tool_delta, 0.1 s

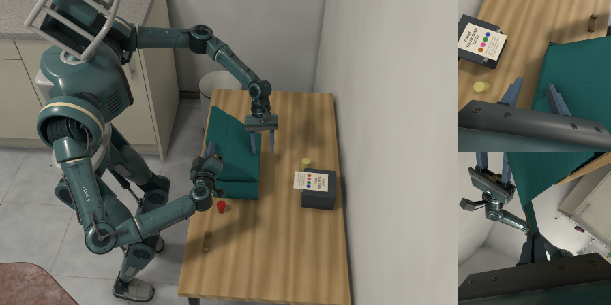R -89 1113 1049, 10 0 100, -67 74 7, 2. L 87 1212 1124, 5 86 -50, -100 7 3, 50. Base. Camera 1346, -2 74 68, 100 3 0

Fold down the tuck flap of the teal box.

R501508500500500484498 L500500500 B500500500
